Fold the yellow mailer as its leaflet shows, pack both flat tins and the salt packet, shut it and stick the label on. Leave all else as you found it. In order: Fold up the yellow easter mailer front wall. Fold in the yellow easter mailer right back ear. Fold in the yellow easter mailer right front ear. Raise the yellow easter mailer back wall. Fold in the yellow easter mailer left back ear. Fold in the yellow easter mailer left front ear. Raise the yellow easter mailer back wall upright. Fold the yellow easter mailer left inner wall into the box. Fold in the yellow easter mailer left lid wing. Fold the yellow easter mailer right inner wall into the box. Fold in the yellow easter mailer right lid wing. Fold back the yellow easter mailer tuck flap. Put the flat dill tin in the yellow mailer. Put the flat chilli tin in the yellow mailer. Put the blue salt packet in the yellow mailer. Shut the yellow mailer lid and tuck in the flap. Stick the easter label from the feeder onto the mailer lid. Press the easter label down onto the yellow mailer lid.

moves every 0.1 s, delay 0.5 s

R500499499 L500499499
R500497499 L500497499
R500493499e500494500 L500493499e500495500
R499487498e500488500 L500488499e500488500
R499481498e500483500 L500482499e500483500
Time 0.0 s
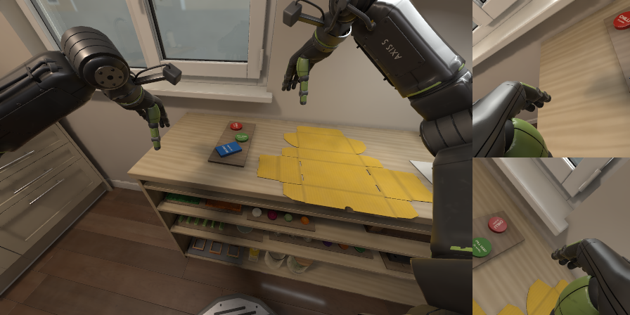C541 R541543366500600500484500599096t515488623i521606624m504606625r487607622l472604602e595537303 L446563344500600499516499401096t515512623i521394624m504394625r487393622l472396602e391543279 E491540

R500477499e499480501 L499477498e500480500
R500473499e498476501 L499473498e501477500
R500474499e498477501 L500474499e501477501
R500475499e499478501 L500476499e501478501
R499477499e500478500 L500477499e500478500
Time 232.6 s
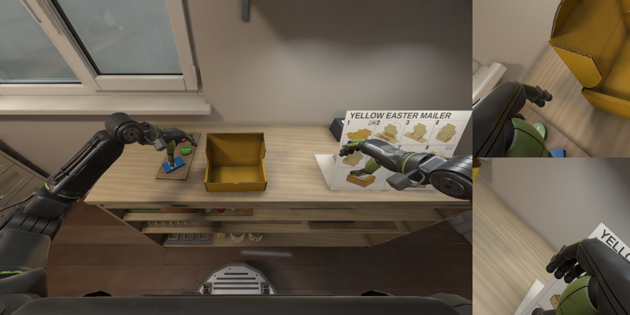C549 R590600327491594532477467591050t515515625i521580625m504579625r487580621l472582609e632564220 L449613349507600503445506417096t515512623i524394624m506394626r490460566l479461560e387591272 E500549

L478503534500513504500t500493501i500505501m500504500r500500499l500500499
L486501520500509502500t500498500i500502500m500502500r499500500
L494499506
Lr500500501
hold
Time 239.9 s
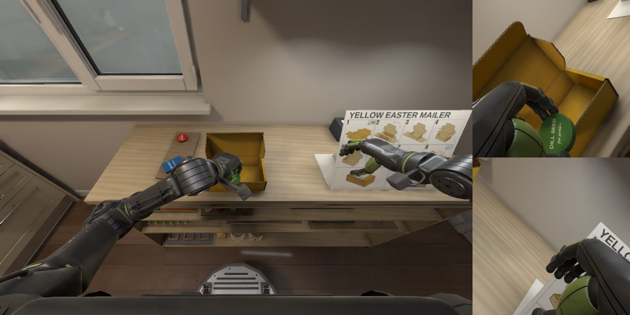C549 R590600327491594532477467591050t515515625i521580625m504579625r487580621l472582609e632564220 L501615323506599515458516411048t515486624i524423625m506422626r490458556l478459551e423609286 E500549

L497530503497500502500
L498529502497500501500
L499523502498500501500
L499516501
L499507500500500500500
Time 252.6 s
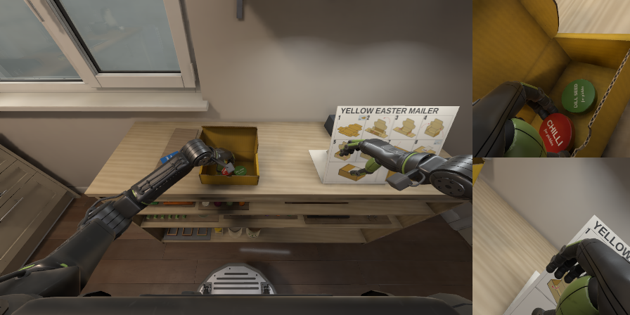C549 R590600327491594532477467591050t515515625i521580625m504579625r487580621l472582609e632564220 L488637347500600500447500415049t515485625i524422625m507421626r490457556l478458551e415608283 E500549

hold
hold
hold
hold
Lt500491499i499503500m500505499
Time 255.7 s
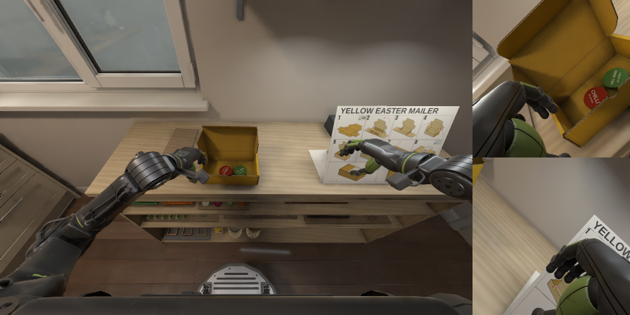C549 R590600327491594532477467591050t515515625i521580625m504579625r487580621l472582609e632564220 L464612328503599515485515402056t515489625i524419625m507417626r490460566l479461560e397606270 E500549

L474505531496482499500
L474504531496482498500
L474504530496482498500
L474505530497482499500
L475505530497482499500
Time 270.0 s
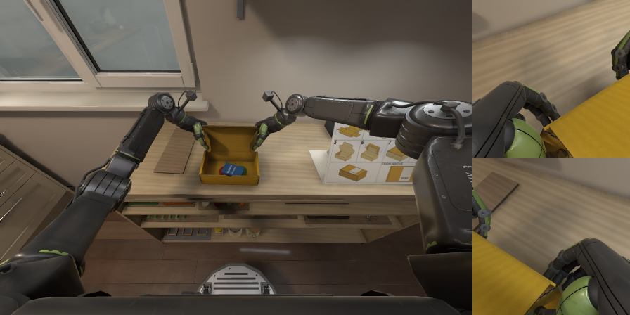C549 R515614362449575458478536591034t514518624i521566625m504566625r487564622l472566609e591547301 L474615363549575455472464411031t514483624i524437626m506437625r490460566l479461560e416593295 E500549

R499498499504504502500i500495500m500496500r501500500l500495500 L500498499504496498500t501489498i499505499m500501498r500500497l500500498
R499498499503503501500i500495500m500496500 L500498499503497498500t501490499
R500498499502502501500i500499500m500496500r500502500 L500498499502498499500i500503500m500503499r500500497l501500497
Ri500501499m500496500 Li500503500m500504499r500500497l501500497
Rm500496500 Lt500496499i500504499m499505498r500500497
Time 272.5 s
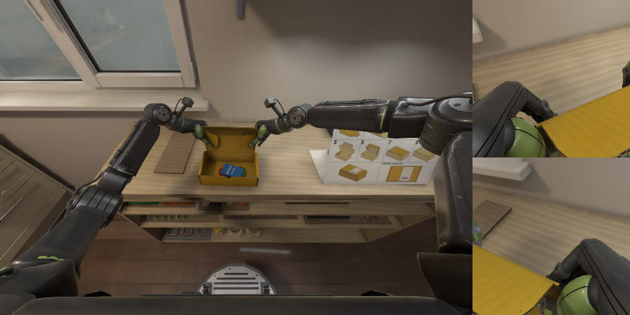C549 R513613363441577476487521597003t515529624i521546624m504548625r487555621l472549609e594542299 L475614365557577473482480404004t514469624i523451625m507451624r490457556l478458551e412598289 E500549

R501501496494496498500t501479499i502537499m500523501r500520501l500527500 L497501497494505502500t501522500i500471500m500472500r500503504l500501503
R502500497493496498500t501477498i499533496r500517501l500526500 L497501497493505502500t501523499i500478500m499475499r500502504l501503504
R503501497492496498500t501480498i499519499m500513500 L496501498492505503500t501516499i499487500m499483500r500501507l501501505
R504501498492495498500t500496500i499502501m500510500r500507500l500508499 L496501498491504503500t500502500m499495500r500501505
R504501498492495498500t501504501 L496501498491504503500t500496501m500500501r500501504l500500503
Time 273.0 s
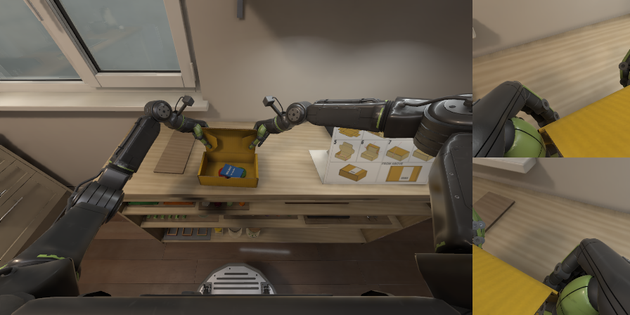C549 R513613361445577468482527595012t515524625i521550626m504552625r487558621l472553609e593545300 L474614363553577465476474407013t514474624i524446625m507446625r490457556l478458551e413595292 E500549

R505502498492495498500t502507501 L495502499493505503500t500495501r500500502
R507502500494495498500t500505501 L493502501495506502500r500500502l500500502
R508503501495494498500r500501500 L492502501496506502500t500498500
R508502501496494498500t498503500 L493502501496506502500t500495500
R506501500497496499500t499505500 L494501500496504502500t500494500l501500501
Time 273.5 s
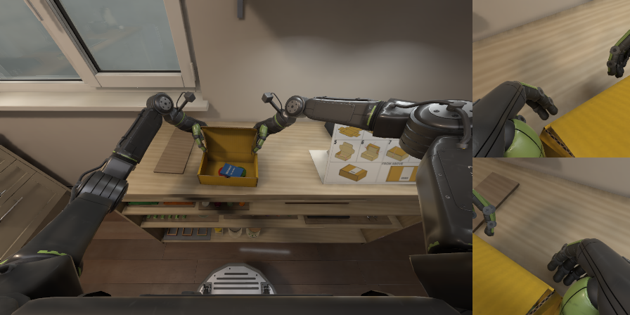C549 R515614360451574454477539589064t515500623i521583625m504574625r487576622l472580609e591548302 L472615362546574451470461413062t515497624i524421625m506420625r490459563l479461557e416591296 E500549

R504500499498497500500t500507500 L496500500498503501500
R515493500e500497500 L486493501t500497500
R532483501 L469484503
R533468500 L467483503504503499500
R518455497 L481492500509508498500
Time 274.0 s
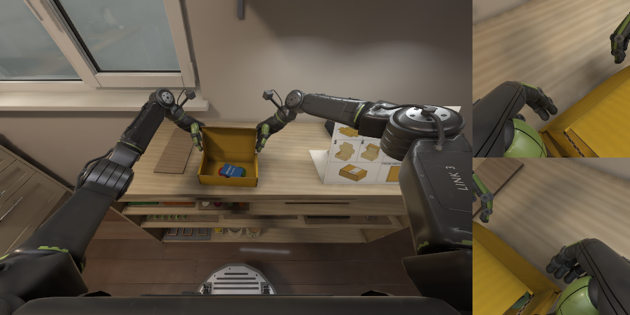C549 R519616360459569441469551580057t515508625i521580626m504579625r487580622l472582609e585552304 L468617362537569438463450422054t515490624i523421625m506421625r490460566l478460559e422584301 E500549

R502450497501501497500 L492499498513511498500
R493455499504502494500e495471498 L495502497515512497500
R485465503507503491500e488469499 L494502497515512497500
R479473506509505489500 L494502498515512497500
R476477508511506487500 L494501498514512497500
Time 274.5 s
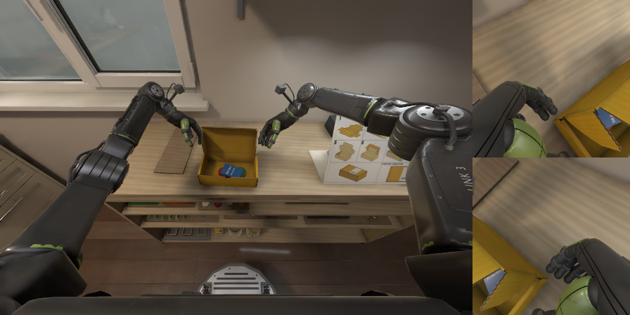C549 R530607360460568439468552579051t515514625i521580626m504579625r487580622l472582609e591547301 L457612364534571438459452423050t515486624i523421625m506421625r490460566l479461560e417580301 E500549

R475479509511506486500 L494501497514512497500
R475479509511506486500 L494501497515512497500
R475479509512507486500 L495502498515512497500
R473482507511506487500 L495502497514512497500
R470488506509505489500 L494501497514512497500
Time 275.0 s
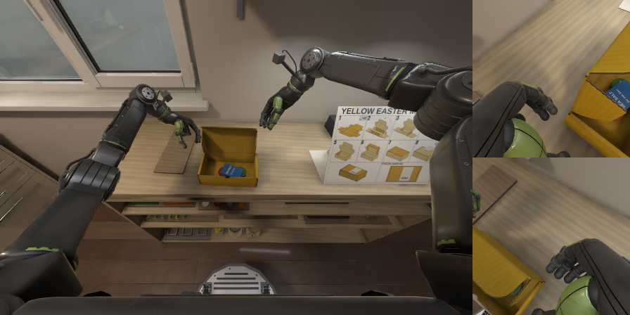C549 R524588363467580450480546587051t515514625i521580626m504579625r487580622l472582609e585530300 L453614364526584453439476424050t515486624i523421625m506421625r490460566l479461560e412585297 E500549

R463498505506503493500 L500503500513513497500
R455508503 L511506505512514497500
R464511501 L525510512509515497500
R484506500 L539513520506517496500
L548513518504516497500
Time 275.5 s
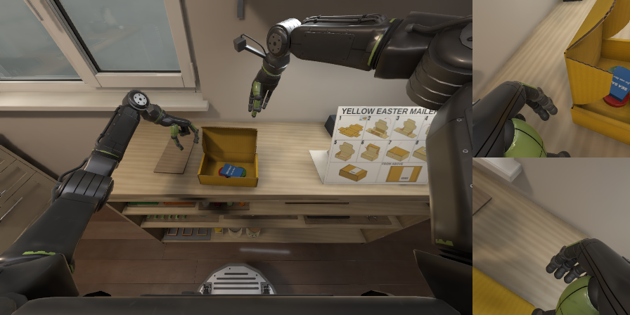C549 R511579369485594471500530595051t515514625i521580626m504579625r487580622l472582609e567518301 L450616364522593471423499437050t515486624i523421625m506421625r490460566l479461560e408589292 E500549

L550512511503512499500
L547511503502506499500
R500498497 L544510496501502500500
L531508494
L514502496
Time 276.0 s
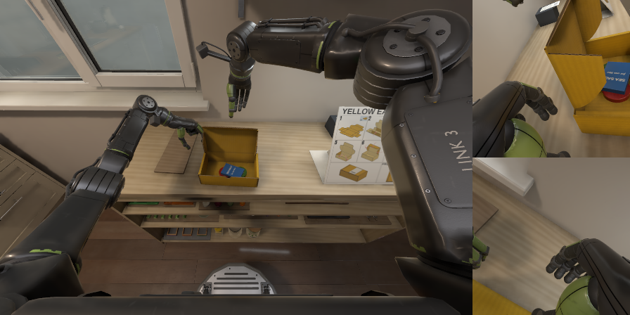C549 R495582371489596474503526596051t515514625i521580626m504579625r487580622l472582609e555522303 L462621371523596481409514462050t515486624i523421625m506421625r490460566l479461560e424585301 E500549

L503499498
hold
Rt500499500i500501500m500501500r500501500l500501500 Lt500499500i500501500m500501500
R501505494500501500500m500502500r500502500l500502500 Lt500488500i500512500m500512500
R501514486
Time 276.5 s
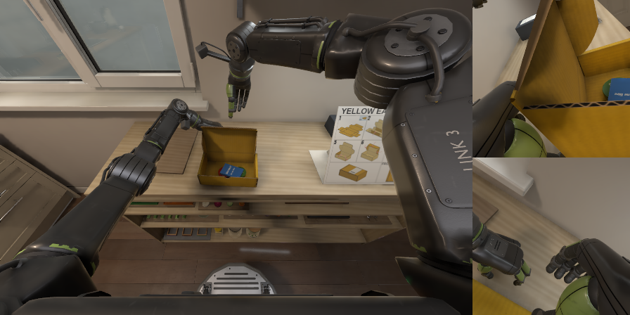C549 R495582371489596474503526596051t515514625i521580626m504579625r487580622l472582609e554521303 L482627372521596481406515470050t515486624i523421625m506421625r490460566l479461560e435585304 E500549

R500518479501501500500e513503501 Lt500488500i500512500m500512500
R500516476502501500500e514502500 Lt500496500i500505500m500505500
R500513473e512498498 L503499495501502500500t500496500i500504500m500503500
R499510472502500500500e513500499 L506500492501505500500t500498500i500501500
R499510471502500499500t499499500e513502500 L508501490500507500500t500493498i500503499m500504499r500500498l500500499
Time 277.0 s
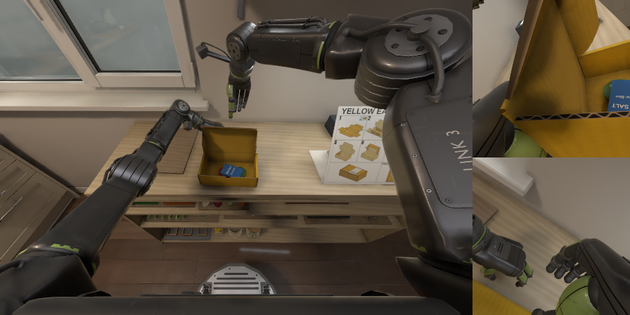C549 R495583370489596474504526596052t515514625i521580626m504580625r487581622l472583609e555521303 L483627372521596481406515470046t515484625i523423625m507423625r490460566l479461560e435585304 E500549

R499510471502500500500e509498498 L509501489500508501500t500497499i500501500m500502500r500500499
R500513472504500500500e508499498 L509501489500507501500t500499500m499500500r500500501l500501500
R499516473506500499500e508505501 L507500490500505500500t500502501i500499501m500499501r500500501l500500501
R499518475507500499500t499498499 L504499491500503500500m500499500
R499520477508500500500 L501499491
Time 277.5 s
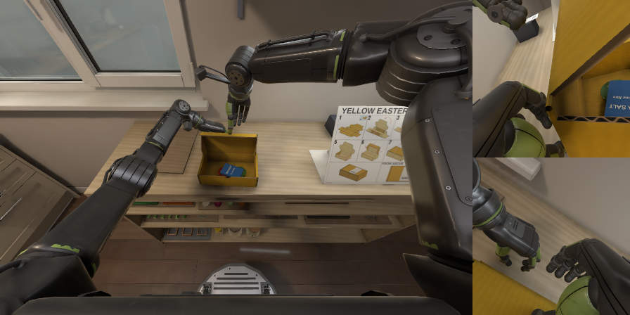C549 R495591356488597478505523597052t515514625i521580626m504581625r487582622l472584609e564520302 L484627371521596481405515474022t515472625i523435625m506435625r490460566l479461560e436585304 E500549

R499519480511500499500e501510505 L500500493
R500515485513500499500e501518508 L500499496500500500500
R500513490515500499500t500499500e500519508 L500499498
R501513491515500499500e497520508
R500512494515500499500e495524509
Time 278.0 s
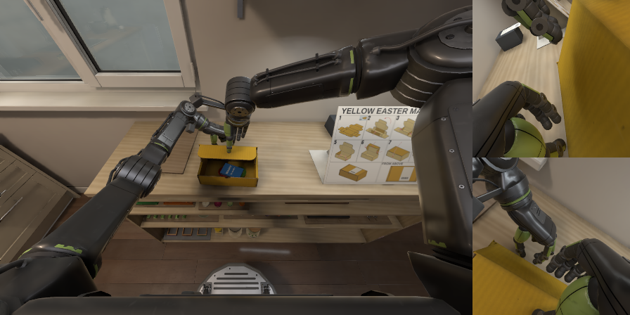C549 R494599343489599487505513599053t515513624i521580626m504581625r487582622l472584609e567520302 L487628366518596479402514484020t515471624i523436626m506436625r490460566l479461560e436588303 E500549

R500512499516500499500t499502501e496529510
R501512504515500499500e497530509
R501510508513500499500t500505501e498529507
R502509509e503526505 Li501501499
R502510509499501500500t501509500e508521503
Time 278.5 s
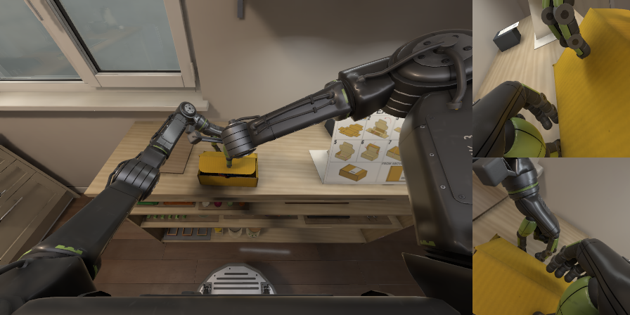C549 R494607337491599512505488599056t515510624i521580626m504581625r487582622l472584609e566529306 L487628365518596479402514484020t515471624i523435626m506436625r490460566l479461560e436588303 E500549

R503510509492501500500t502511500
R503511507486501500500t502512500 Lt502501500
R501509503484501499500t502512500
R501506499485501497500t501513500
R500504496488501497500
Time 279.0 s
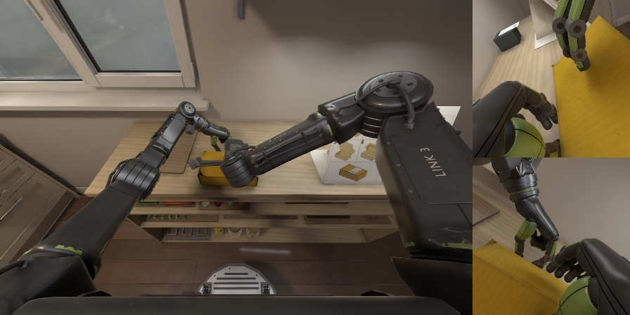C549 R493613340491595530504470595060t514506624i521580626m504581625r487582622l472584609e567543309 L487628366518596479402514484020t514471624i523436625m506436625r490460566l479461560e436588303 E500549

R500508494489501498500t501507499i500497499m500497500r500494500l500493500 Lt501500500i501500501
R501511494491500499500t500508499i500495499m500495500e496504501
R501511494493500499500i500494499m500493500 Li500499501
R501510495495500500500t500510499i500495500m500492500r500497500 Li500499500
R501510496m500492500r500497500l500498500
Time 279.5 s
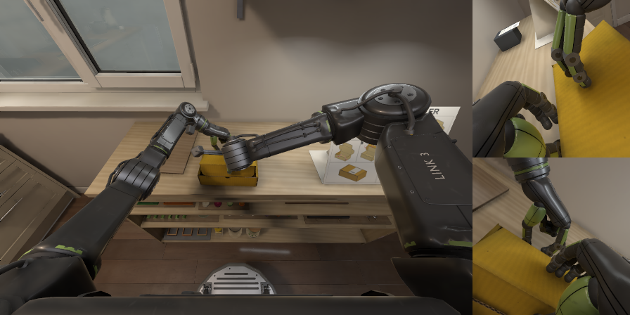C549 R494617340493600507505494600057t515510625i521581626m504584625r487582622l472584609e568544309 L487629365518596479402514484020t515471624i524436625m506436625r490460566l479461560e436588303 E500549

R501506497i500502501m500497500r500506500l500507500 Lt500499500
R501503498t500493501i500507501m500502501l500507500
Ri500507500
hold
Rm500503501
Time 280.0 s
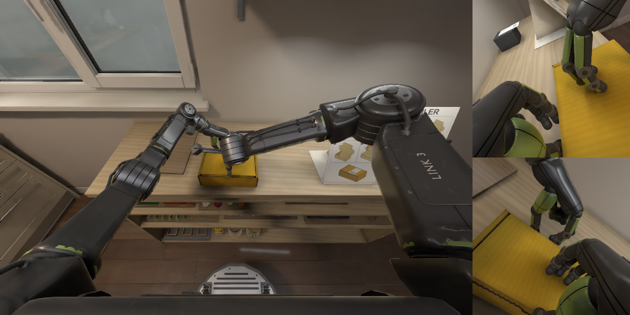C549 R494622337495600496505504600044t515519624i521574625m504580625r487575622l472577609e568546309 L487629365518596479402514484020t515471624i524436626m506436625r490460566l479461560e436588302 E500549

hold
Rt500499500m500504501
L501499500
Li499499500
Rm499504501 Li499500500
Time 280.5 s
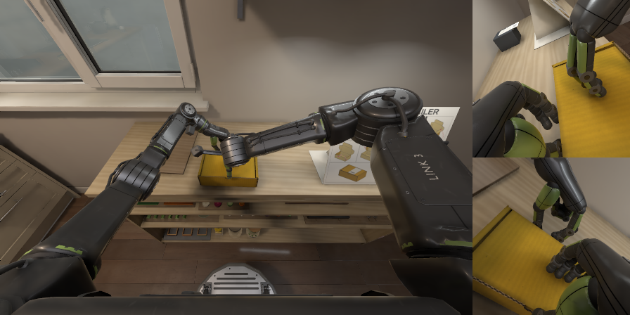C549 R494623337494600496505504600052t515513625i521581625m504580625r487581622l472584609e568546309 L487629365518596479402514484019t515470624i524436625m506436625r490460566l479461560e436588303 E500549

hold
Li500501500
R501496500t500499500m500505502r500501500l500501500 L500495500t500507500i501494500m500493500
R502477500i500501500m500506502 L502481505501500498500
R505459499m500503501e509475494 L503469510503499496500
R520457493501498500500m500498499 L505468510506497492500i500498500
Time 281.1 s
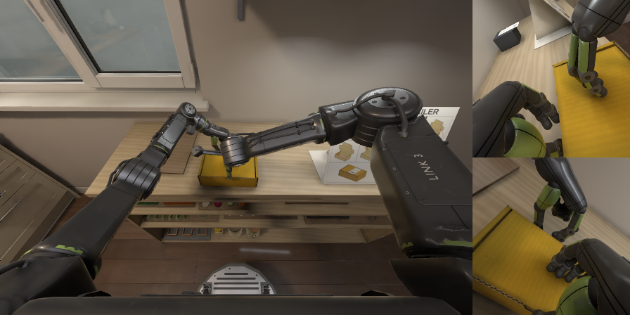C549 R493623337494600496505505600053t515513625i521581625m504580625r487581622l472584609e568546309 L487629366518596479402514484019t515470624i523436625m506436625r490460566l479461560e437588303 E500549

R535464488502497499500 L506474507508496489500
R543468487503496499500m500497499 L507478506509496488500
R543469487502496499500 L507479506509496487500e492507496
R543470487502496499500 L507480506509496487500
R542470487502496499500e545487468 L506480506509496487500
R542470487502495499500e545490463 L507480505509496487500
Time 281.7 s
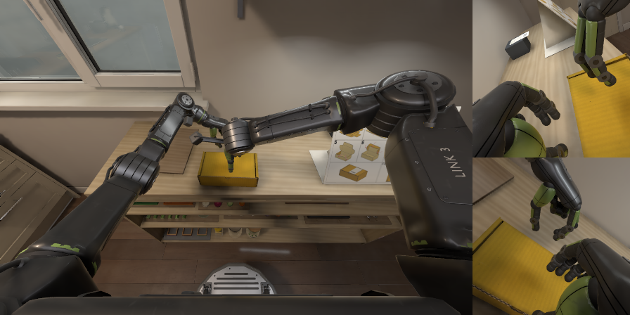C549 R499607335495600496503504600056t515512625i521582625m504584626r487582622l472585609e578535304 L489617370527595485405524482033t515477624i524430625m506429625r490460566l479461560e435586303 E500549

R541470487502496499500 L507479505510496487500
R541470487502496499500 L507478503510496487500
R542470487503496499500 L507478503509496486500
R542470487503496499500 L506478502509496486500
R541470487502496499500 L506479502509496487500
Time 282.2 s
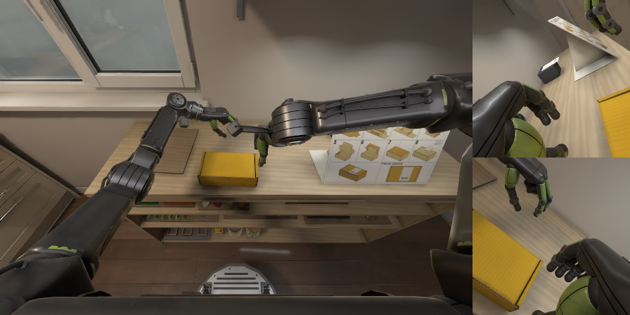C549 R522591329496600501496499600055t515512625i521582625m504582625r487582622l472585609e603528288 L494606375549587503415549482033t515477624i524430625m506429625r490460566l479461560e432591300 E500549

R541470487502496499500 L506478501510496487500
R541470487502496499500 L507478501510496487500
R541470487502496499500 L506479502509496487500
R537472489502496499500 L506480502508496488500
R521483493501497499500 L503488501505498492500
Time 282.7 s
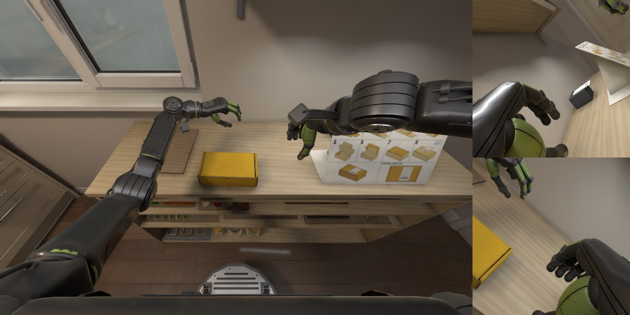C549 R543577324497600506489494599055t515512625i521582625m504582625r487582622l472585609e620531269 L498596378566572520429569485033t515477624i524430625m506429625r490460566l479461560e433597298 E500549

R506494497
R498499499500500499500
L498499499
R498499499
B501495500
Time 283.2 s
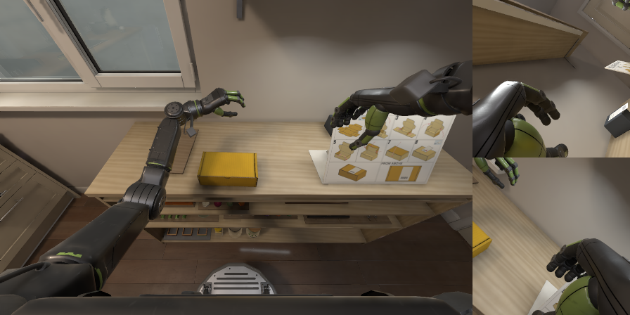C549 R566560317497599510481490598055t515512625i521582625m504582625r487582622l472585609e631542247 L502583380579549537449586495033t515477624i524430625m506429625r490460566l479461560e439602295 E500549

B502488500
B503480500
B505472499
B506465499
B507458499
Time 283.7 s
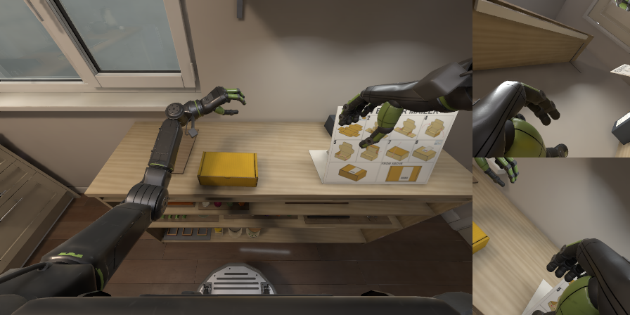C549 R567560317498600510480490598055t515512625i521582625m504582625r487582622l472585609e632542247 L503583380580548537450587495033t515477624i524430625m506429625r490460566l479461560e440602295 E500549

B508453500
B509448499
B509445499
B509442499
B510440499
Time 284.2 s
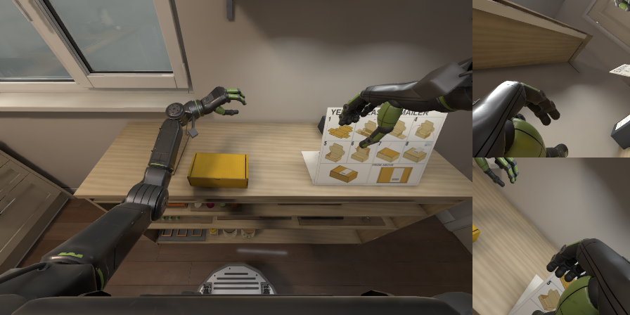C549 R567560317498600510480490598055t515512625i521582625m504582625r487582622l472585609e634542247 L503583381580548537450587495033t515477624i524430625m506429625r490460566l479461560e443602295 E500549

B510439499
L499499499 B510440499
B510442499
B510444499
B509448499
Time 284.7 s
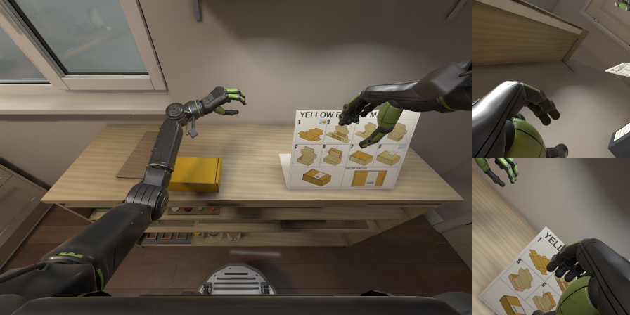C549 R567560317498600510480490598055t515512625i521582625m504582625r487582622l472585609e635542247 L503583380580548537450587495033t515477624i524430625m506429625r490460566l479461560e443602295 E500549

B508452500
B507458500
B506464499
B505471499
B504478500
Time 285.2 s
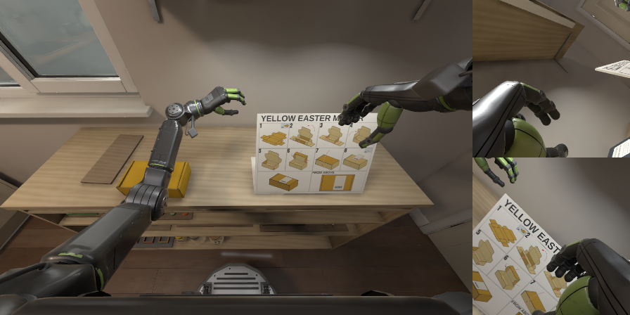C549 R567560317498600510480490598055t515512625i521582625m504582625r487582622l472585609e630542247 L502583380580548537450586495033t515477624i524430625m506429625r490460566l479461560e439603295 E500549

B502486500
hold
hold
hold
hold
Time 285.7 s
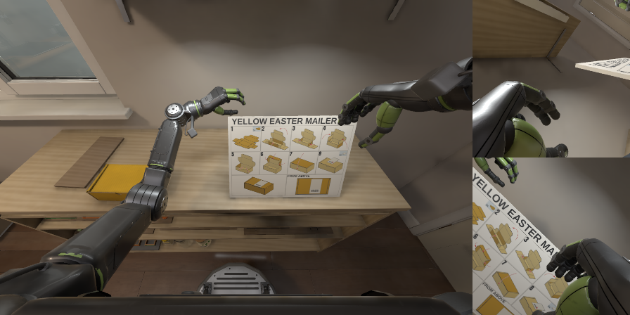C549 R566560317498600510480490598055t515512625i521582625m504582625r487582622l472585609e630542247 L502583380580548537450586495033t515477624i524430625m506429625r490460566l479461560e438603294 E500549

hold
hold
hold
hold
hold
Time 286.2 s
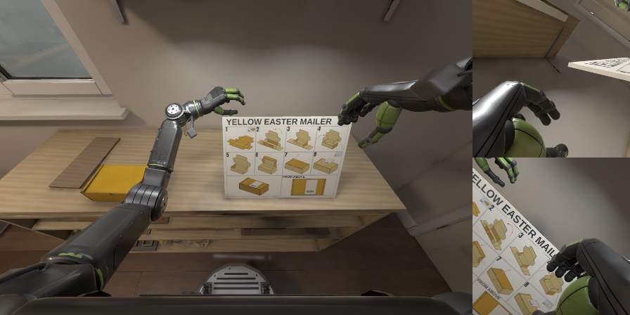C549 R566560317498600510480490597055t515512625i521582625m504582625r487582622l472585609e631542247 L502583380580548537450587495033t515477624i524430625m506429625r490460566l479461560e439603295 E500549

hold
R499499499
R500503499e500504500 L500503499e501503501
R499510499e500512500 L500510499e501511501
R499518498e500519501 L499518499e501519501
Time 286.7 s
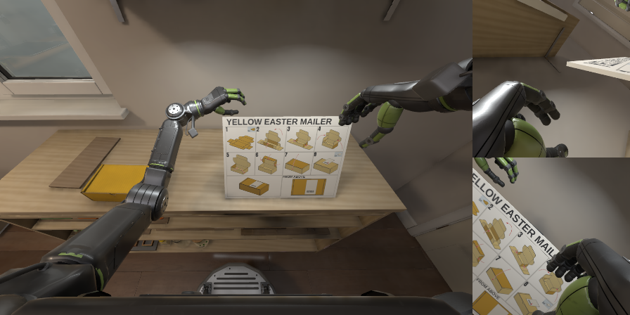C549 R567560317498600510480490598055t515512625i521582625m504582625r487582622l472585609e631542247 L502583380580548537450586495033t515477624i524430625m506429625r490460566l479461560e439602295 E500549

R499524498e500524500 L499524498e501523500
R499527499e501525499 L499527498e501523499
R498522499e500522500 L499522499e501520500
R499519499e500520500 L499518500e500519501
R499518499e500520500 L499518499e500520501
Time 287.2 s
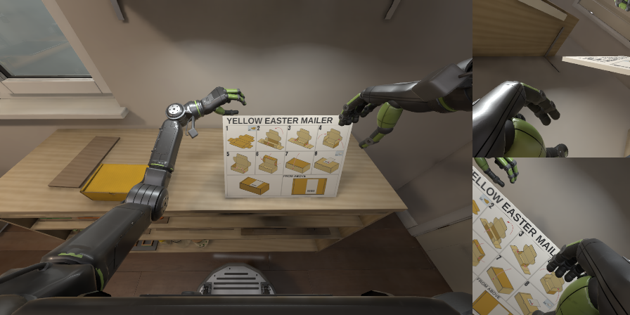C549 R567560317498600510480490598055t515512625i521582625m504582625r487582622l472585609e631543247 L503583381580548537450586495033t515477624i524430625m506429625r490460566l479461560e439604295 E500549

R499516499e499519501 L499516499e500520501
R499508499e499513502 L499508499e500514502
L499501499
hold
hold
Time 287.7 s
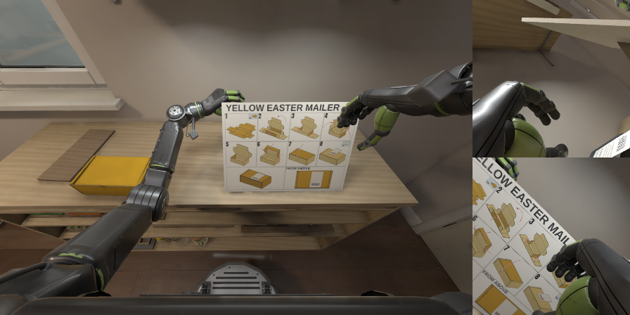C549 R567562317498600510480490598055t515512625i521582625m504582625r487582622l472585609e631544246 L503584381580548537450587495033t515477624i524430625m506429625r490460566l479461560e439604295 E500549

hold
L501502498
L512513496500499499500
L525526494499499498500
L532532493499499498500
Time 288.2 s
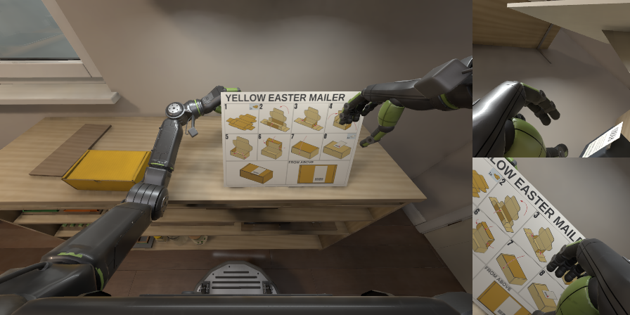C549 R567560317498600510480490598055t515512625i521582625m504582625r487582622l472585609e631542247 L503582381580548537450587495033t515477624i524430625m506429625r490460566l479461560e439602295 E500549

L533531494499498498500e518511490
L529525496499498498500e510505495
R498499499 L524519499e505499500
L521514502e506494505
L519510503e508492507
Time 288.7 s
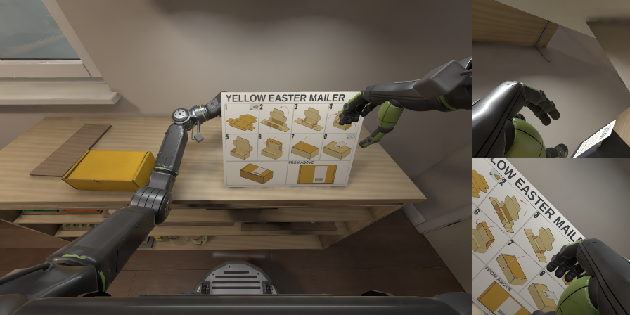C549 R567560317498600510480490598055t515512625i521582625m504582625r487582622l472585609e631542247 L508588380580547537451587494033t515477624i524430625m506429625r490460566l479461560e443605293 E500549

L511504502e506494505
L503501500
hold
hold
hold
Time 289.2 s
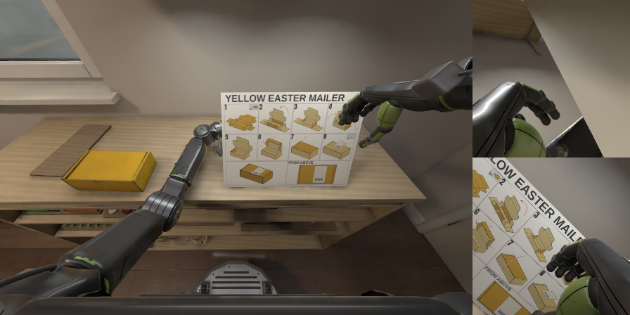C549 R567560317498600510480490598055t515512625i521582625m504582625r487582622l472585609e631542247 L524602379580546538453588492033t515477624i524430625m506429625r490460566l479461560e450606292 E500549

hold
L498499500
L497498500
hold
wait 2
L506499500e502495503
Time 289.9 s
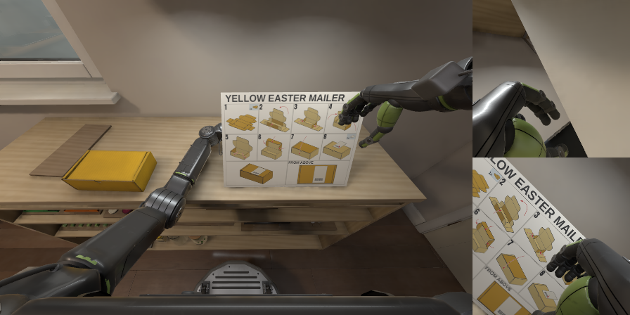C549 R567560317498600510480490598055t515512625i521582625m504582625r487582622l472585609e631542247 L526603380580546538453588492033t515477624i524430625m506429625r490460566l479461560e450606292 E500549

L512499502e505491506
L515499503e507490508
L515499503e507490508
L515498502e508489508
L514499502e509488507
L508499501e506492505
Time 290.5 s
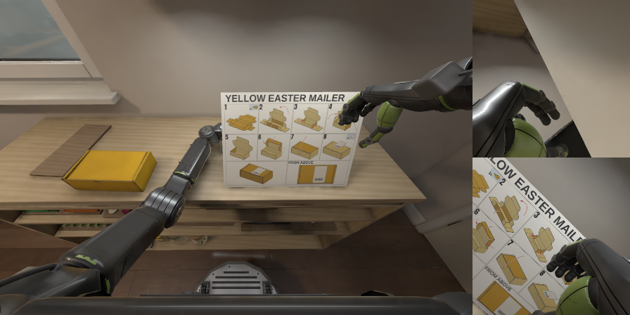C549 R567560317498600510480490598055t515512625i521582625m504582625r487582622l472585609e631542247 L527603380580546538453588492033t515477624i524430625m506429625r490460566l479461560e450605293 E500549

hold
L499499499
hold
Lt500495500i500505500m500505500
hold
